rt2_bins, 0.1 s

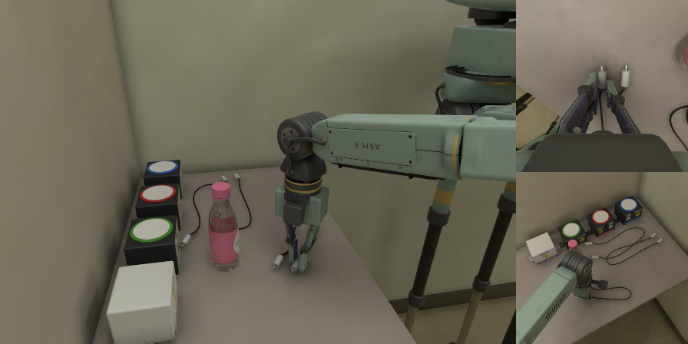R 576 13 26, 0 1 -100, 74 -68 0, 11. Base. Camera 792 509 464, -24 -87 -43, -96 27 -1

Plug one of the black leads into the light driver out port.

0 133 133 135 128 128 119 254 128 128 128
